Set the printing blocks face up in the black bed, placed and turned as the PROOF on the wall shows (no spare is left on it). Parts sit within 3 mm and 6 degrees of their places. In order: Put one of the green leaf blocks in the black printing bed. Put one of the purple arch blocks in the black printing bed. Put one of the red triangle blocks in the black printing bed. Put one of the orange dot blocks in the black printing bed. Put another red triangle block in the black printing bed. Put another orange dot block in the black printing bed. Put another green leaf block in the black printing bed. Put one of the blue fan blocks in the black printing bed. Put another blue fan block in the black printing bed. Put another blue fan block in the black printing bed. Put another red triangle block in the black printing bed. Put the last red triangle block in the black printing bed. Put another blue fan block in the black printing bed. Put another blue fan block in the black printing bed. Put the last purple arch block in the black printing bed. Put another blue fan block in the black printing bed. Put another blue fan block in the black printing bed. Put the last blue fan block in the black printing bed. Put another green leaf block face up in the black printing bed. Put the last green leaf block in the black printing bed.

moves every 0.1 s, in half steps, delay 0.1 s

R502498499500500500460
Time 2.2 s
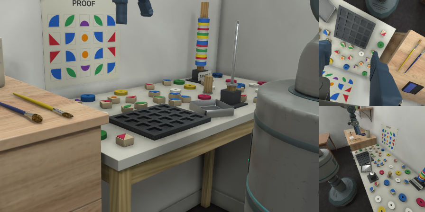C516 R475510486500600500439500421090e542402435

R497508499500500500460
R489526502498500501460
R474552504495496503464
R462576507493494507500
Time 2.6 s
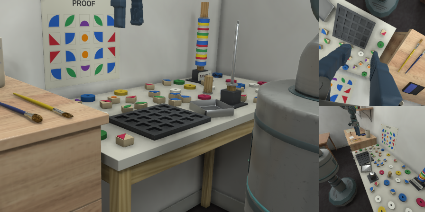C516 R473516487499600499439498420047e539404438

R456592508489492509500
R456596508487492510500
R458598507487492510500
R458598507487490510500
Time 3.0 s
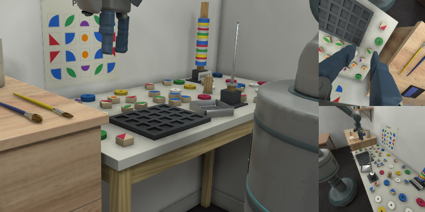C516 R463536489494599490444488418042e527415448

R455598507487490510500
R456600508487492510500
R458598507487492510500
R464598506487492510500
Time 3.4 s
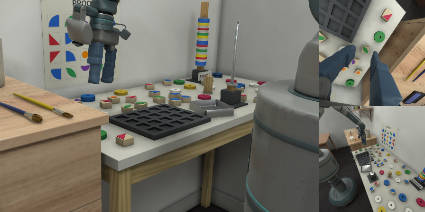C516 R455554490490598481450479416042e519427456

R472584503491494508500
R484564500494496506500
R493536500
hold
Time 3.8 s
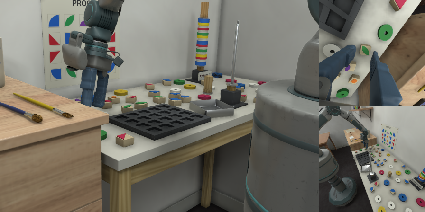C516 R450570491487596474455471416042e512442463

R500500500
hold
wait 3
R502496496
hold
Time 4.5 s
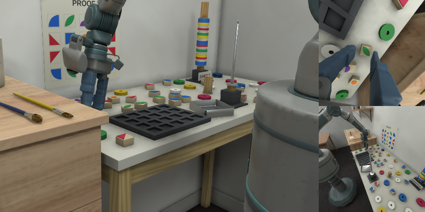C516 R449571491486596475455471416042e511444464

hold
R502496499
hold
R502500499
R497516495
R491530494
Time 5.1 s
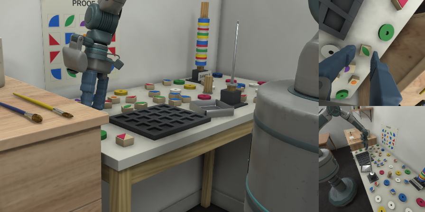C516 R450571491486596475455471416042e511444464

R492536491
R495530491
R500520493
R500508496
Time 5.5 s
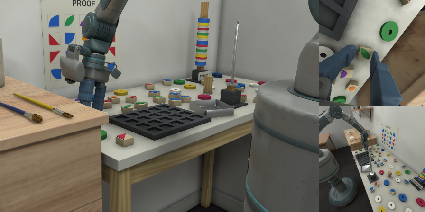C516 R448578490487596474455471416042e509448464

hold
hold
R502498499500502500460
R502498499500502500460
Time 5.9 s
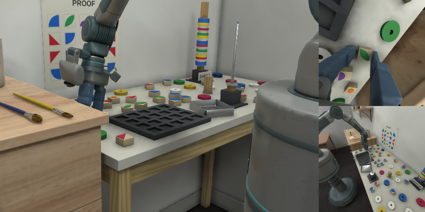C516 R448579489486596475455471416042e508449464

R502498499500500500460
R502498499500500500467
R502494499
R502478499
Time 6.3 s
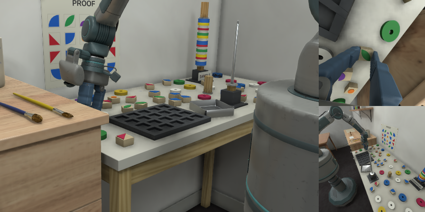C516 R448579489486596475454471416031e508449464

R504456500
R512434500
R525428499500502500500
R550440498498508501500
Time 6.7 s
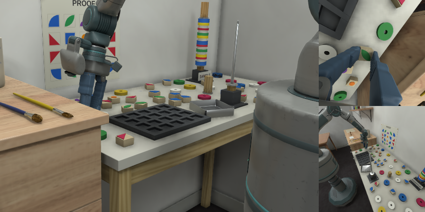C516 R450568489486596475454471416031e512441462

R577460495498512501500
R597478494500514500500
R605486495499514498500
R606494494499516498500
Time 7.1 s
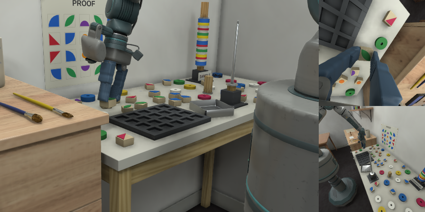C516 R468563488483596476446470421031e523428462

R606498494499516498500
R608500493501516497500
R606504494501514497500
R602512494500514500500
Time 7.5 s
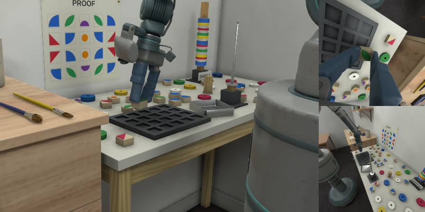C516 R489563487480596478437471428031e534421463

R590522494500514500500
R562530495499510498500
R533532496501504497500
R511520498
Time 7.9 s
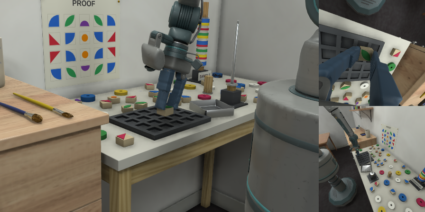C516 R503569487479595479432470433031e539422468

R502506496
hold
hold
hold
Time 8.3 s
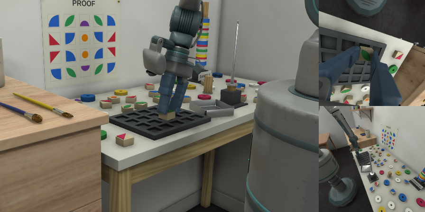C516 R503570487479596479432471432031e538422468

R499500498
R501512497500502500500
R501526497500504500500
R501530497
R500526500
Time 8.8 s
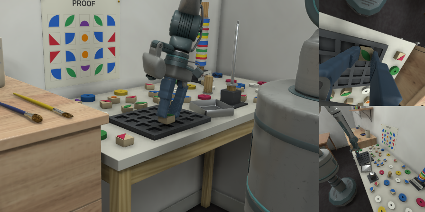C516 R503575487479596479431471434031e537425470

R501518497
R501512497
hold
hold
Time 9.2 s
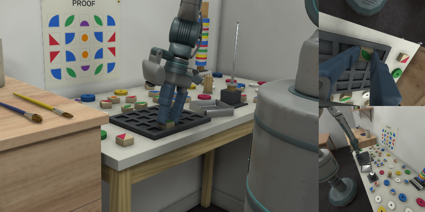C516 R503578487479596480431471434031e536428472

hold
R502500499500500500510
R502500499500500500506
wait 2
R500488500
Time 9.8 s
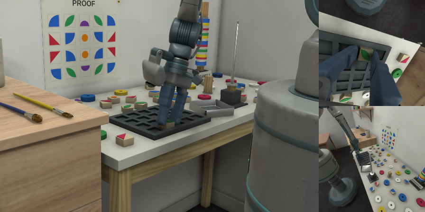C516 R503578487479595479431470434037e536428472

R500468500
R499450498500502500505
R495442499
R474450507500498500500
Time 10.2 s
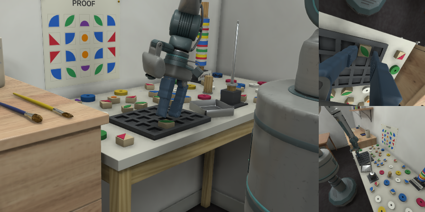C516 R503571487479596480431470434042e537424469

R442462517500494500500
R415476526500492500500
R401484530500490500500
R395490531501488502500
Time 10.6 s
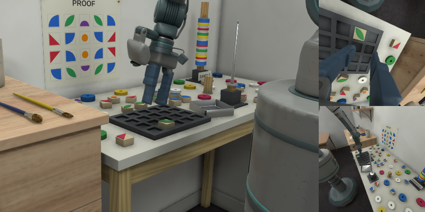C516 R487564492480596478434471431042e533423465

R395492531501488502500
R395496531501488502500
R393498532501488502500
R393502532501488502500
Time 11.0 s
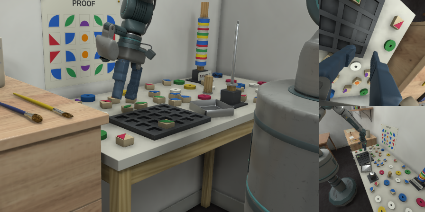C516 R466563499482596477441471425042e522433466

R393504532501488502500
R398512532501488502500
R400520533501488502500
R419530524499490503500
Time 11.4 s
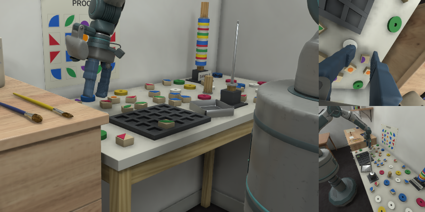C516 R444566506485596476448471420042e512450469

R450536514499494503500
R478530506
R494514501
hold
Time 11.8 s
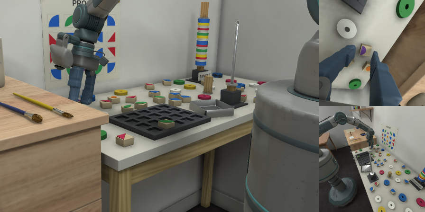C516 R437572508485596475450471419042e508461470

hold
hold
R500512496500502500500
R498526492502504499500
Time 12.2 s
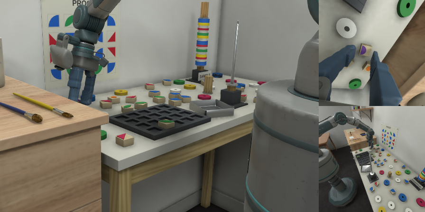C516 R437573508484596475450470419042e507461471

R496532490
R496526490
R499516494
R500508496
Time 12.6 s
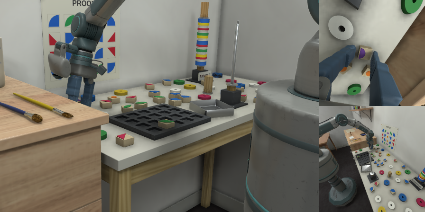C516 R436578507485596476448471419042e506464470

R501502497
hold
hold
R502496499500500500460
R502496499500500500460
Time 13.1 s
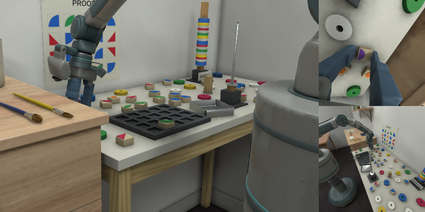C516 R435579507485596476448471419042e506465470

R502496499501500502460
R502498499501500502462
hold
hold
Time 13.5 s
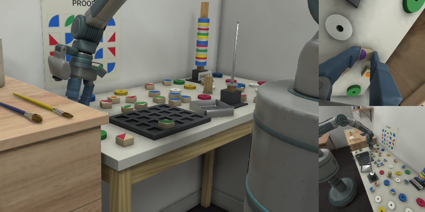C516 R435579507484596476449471419031e506465470

R503494498
R503476498
R503454498
R512436497500496500500
R527430495499490498500
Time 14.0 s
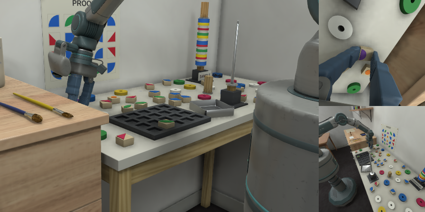C516 R436574507484596476449471419031e507459469

R549440491499478498500
R567460487499468498500
R578478485498462501500
R583486487500460500500
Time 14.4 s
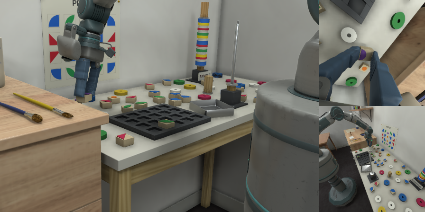C516 R446564505488596474463471412031e513448469

R586490487499460498500
R585492486499460498500
R585494486499460498500
R586494487501460497500
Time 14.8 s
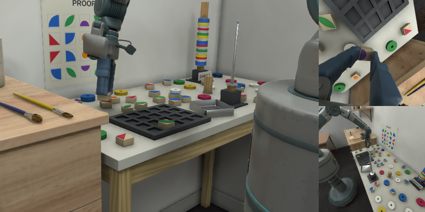C516 R461562503495596471486471405031e517442469

R587496485501460497500
R586496487499460498500
R586498487499460498500
R586500487499460498500
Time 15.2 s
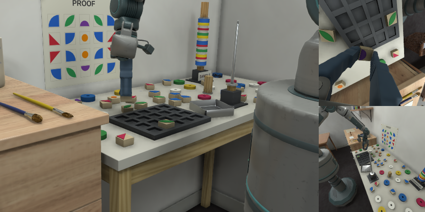C516 R481562500504596471517471406031e524433468

R585500486502460499500
R585502486502460499500
R583504487502462499500
R584506488499462498500
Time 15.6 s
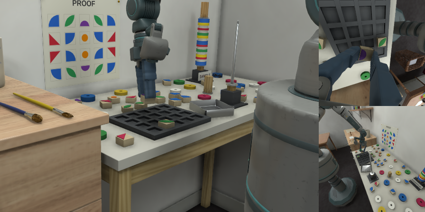C516 R496563498511596474540472413031e528429468

R582512488499462498500
R575518489500462500500
R558526491502472499500
R536530494502482499500
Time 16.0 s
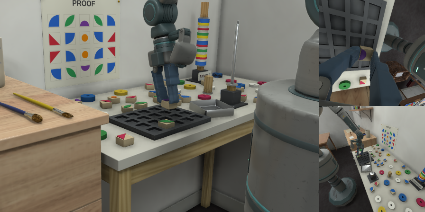C516 R514566495518596478564471428031e534426468

R516522495501492497500
R505506497
hold
hold
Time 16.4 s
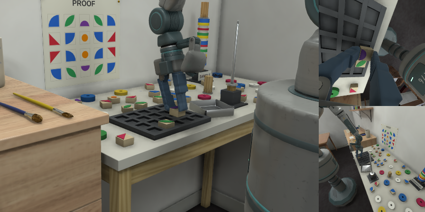C516 R517570495521596480567471432031e533427469

R501512497
R501528497500502500500
R501532497
R501524497501502502500
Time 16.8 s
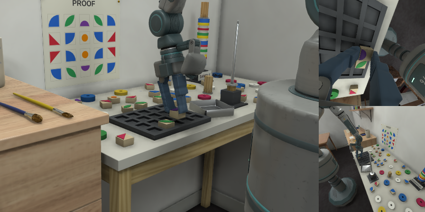C516 R518573495521596479567471432031e532429471

R501516497
R501512497
hold
hold
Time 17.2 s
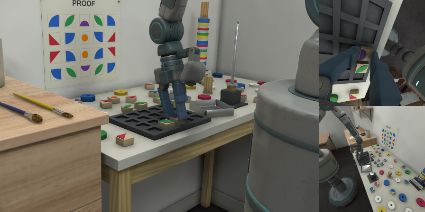C516 R517578495520596479566471431031e531432473

hold
R502498499500500500510
R502498499500500500505
hold
hold
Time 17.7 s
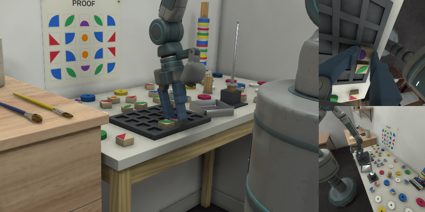C516 R518578495520596479567471431036e531432473

R499486498
R499464498
R497446495500500500505
R494442490
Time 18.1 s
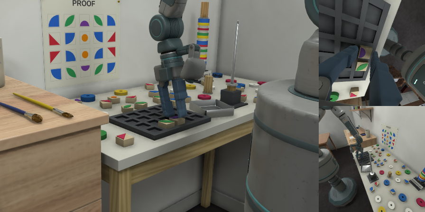C516 R517574495520596479566471431036e532430472

R475450475
R449464451500502500500
R427480430
R417490417500502500500
